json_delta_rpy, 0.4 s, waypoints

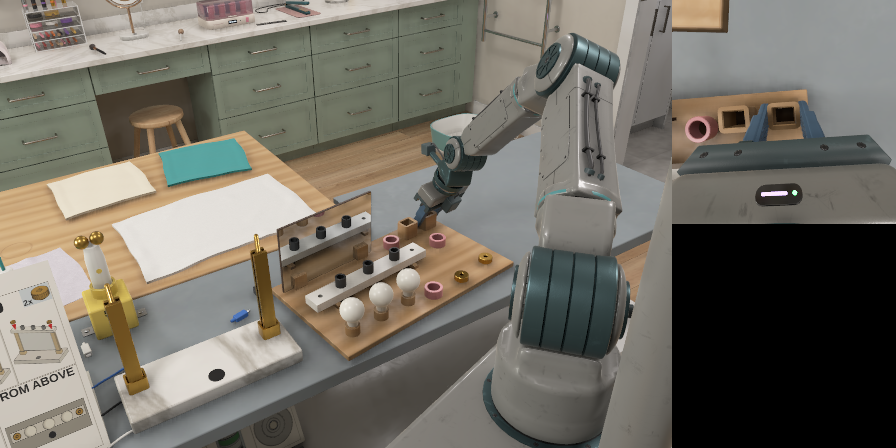R 578 -421 37, 48 -7 -88, -14 -99 0, 38. Camera -158 560 759, 62 -59 -51, -71 -70 -5

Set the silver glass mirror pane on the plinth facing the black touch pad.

{"arm": {"position": {"x": 3.3, "y": -10.8, "z": -0.1}, "rotation": {"roll": 0.0, "pitch": 0.0, "yaw": -0.2}, "grip": 0.00}}
